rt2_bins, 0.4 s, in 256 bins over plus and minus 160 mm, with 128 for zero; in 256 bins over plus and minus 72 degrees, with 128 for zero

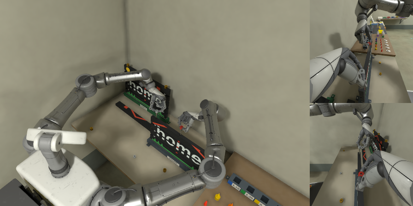R 665 -210 317, -45 23 -86, 46 89 0, 5, tips 17 35 122, 18 66 123, 7 47 74, -11 45 65. L 692 -24 316, -47 -19 -86, -38 92 0, 6, tips 17 -34 122, 18 -65 124, 7 -47 73, -11 -44 65. Base. Camera -131 -519 1270, 62 39 -68, 56 -83 4

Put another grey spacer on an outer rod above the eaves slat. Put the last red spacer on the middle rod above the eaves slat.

0 128 128 104 128 128 128 255 128 128 128 128 128 128 128 128 128 128 128 128 128 128 104 128 128 128 255 128 128 128 128 128 128 128 128 128 128 128 128 128 128 128
